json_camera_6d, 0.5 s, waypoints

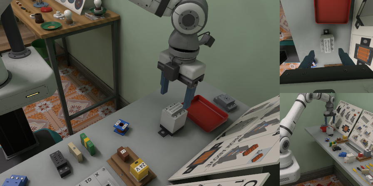R 96 10 587, -4 78 63, 67 49 -57, 70. Camera 502, 4 -77 -63
{"arm": {"position": [0.096, 0.010, 0.587], "rotation": [0.745, -0.396, 0.537, 0.666, 0.486, -0.566], "gripper": 0.070}}

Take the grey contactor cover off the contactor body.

{"arm": {"position": [0.102, 0.061, 0.631], "rotation": [0.754, -0.398, 0.523, 0.656, 0.499, -0.566], "gripper": 0.070}}
